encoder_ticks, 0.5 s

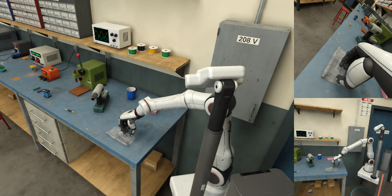R joints -42 4 116 -5 26 -9, 472 397 968, 0 0 -100, 73 68 0, 32, tips 21 40 177, 30 93 178, 6 93 178, -18 94 172, -39 97 155. Torso joints 463. Camera -478 450 1824, 84 -15 -53, -17 -99 2
1575,2094,3371,1992,2348,1942,32,21,40,177,30,93,178,6,93,178,-18,94,172,-39,97,155,463

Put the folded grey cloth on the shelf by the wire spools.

1575,2106,3378,1988,2326,1961,32,21,40,176,29,94,178,6,93,178,-18,93,173,-39,97,155,463
